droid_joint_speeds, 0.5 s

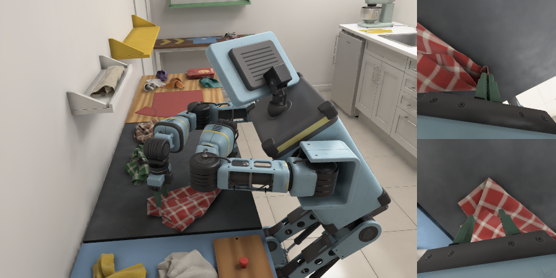R joints 127 -2 -90 64 91 -91 84, 569 57 845, 2 -1 -100, -31 -95 0, 54. L joints 127 -2 -91 112 -93 86 -110, 329 -99 830, 6 -7 -100, -70 -71 1, 2. Torso joints 295. Base. Camera 436 1058 1600, -4 -88 -46, -100 7 -4

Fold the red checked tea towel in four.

[-0.06, -0.01, -0.03, 0.01, -0.04, 0.05, 0.02, 0.51, 0.00, 0.00, 0.00, 0.00, 0.00, 0.00, 0.00, 0.96, 0.001, 0.000, 0.000, 0.000]
